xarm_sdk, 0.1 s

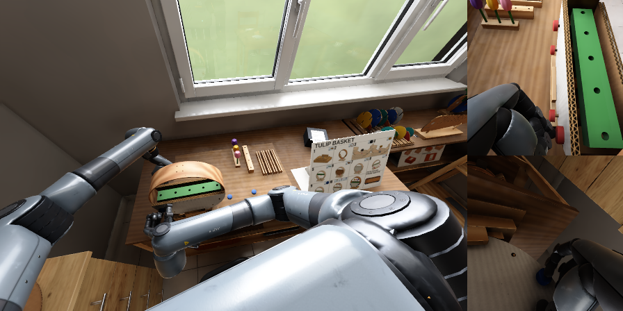R 428 139 154, 98 -19 -9, 9 76 -65, 17, tips 17 22 108, 26 68 105, 6 44 75, -13 40 66. L 546 126 137, -52 40 -75, -15 82 54, 0, tips 24 -44 81, 24 -49 124, 6 -44 75, -13 -40 67. Base. Head -22 51. Camera 121 -29 744, 59 -24 -77, -38 -93 0
right.set_servo_cartesian([428.0, 139.0, 154.0, -98.0, 49.3, -107.0])
right.set_gripper_position(153)
right.move_thumb(17.1, 21.9, 107.8)
right.move_index(26.0, 67.9, 104.8)
right.move_middle(5.6, 43.6, 74.9)
right.move_ring(-13.1, 40.1, 66.4)
left.set_servo_cartesian([546.1, 125.9, 137.0, 144.1, -21.7, -154.5])
left.set_gripper_position(0)
left.move_thumb(23.7, -43.8, 80.6)
left.move_index(23.6, -48.7, 124.2)
left.move_middle(5.6, -43.6, 75.2)
left.move_ring(-13.1, -40.0, 67.0)
base.move(0.0, 0.0, 0.0)
head.move(-22.1, 50.7)

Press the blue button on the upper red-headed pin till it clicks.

right.set_servo_cartesian([444.7, 131.7, 155.6, -95.1, 49.2, -106.1])
right.set_gripper_position(195)
right.move_thumb(16.7, 21.9, 107.8)
right.move_index(26.0, 76.9, 114.8)
right.move_middle(5.6, 43.6, 75.0)
right.move_ring(-13.3, 40.0, 65.7)
left.set_servo_cartesian([533.8, 130.2, 131.2, 143.0, -22.9, -154.7])
left.move_thumb(24.5, -43.8, 80.3)
left.move_index(23.6, -47.0, 123.8)
left.move_middle(5.6, -43.3, 75.5)
left.move_ring(-13.0, -40.0, 66.9)
